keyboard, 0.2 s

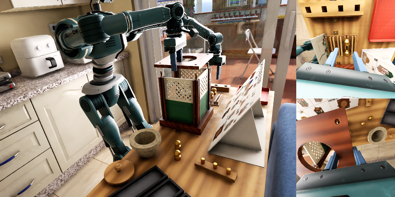R 93 231 771, 0 100 0, -53 1 -85, 44. L 331 400 1043, -3 100 -2, 68 1 -73, 46. Base. Camera 536, -5 43 90, 99 12 0

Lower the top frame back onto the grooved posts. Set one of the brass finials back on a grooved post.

R> d2 f10 w2 x10 L> d5 f31 w2 q6
